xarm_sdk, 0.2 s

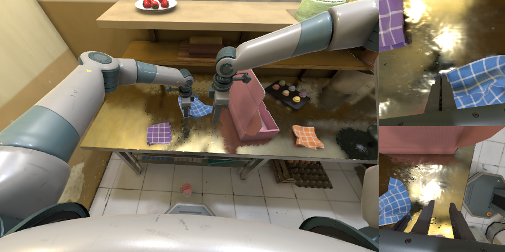R 544 -93 177, 0 0 -100, -100 -2 0, 38. L 683 53 13, 0 0 -100, 99 13 0, 2. Base. Head 3 54. Camera 129 3 672, 58 3 -81, 5 -100 0
right.set_servo_cartesian([543.9, -93.4, 176.7, 179.8, 0.0, -89.1])
right.set_gripper_position(249)
left.set_servo_cartesian([682.5, 52.7, 13.3, 179.8, -0.1, 97.4])
left.set_gripper_position(12)
base.move(0.0, 0.0, 0.0)
head.move(2.9, 54.3)

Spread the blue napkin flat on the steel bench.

right.set_servo_cartesian([544.1, -93.4, 176.5, 179.8, 0.0, -89.1])
left.set_servo_cartesian([677.8, 52.6, 14.2, 180.0, -0.1, 97.3])
left.set_gripper_position(0)
base.move(-0.1, -0.1, 0.0)
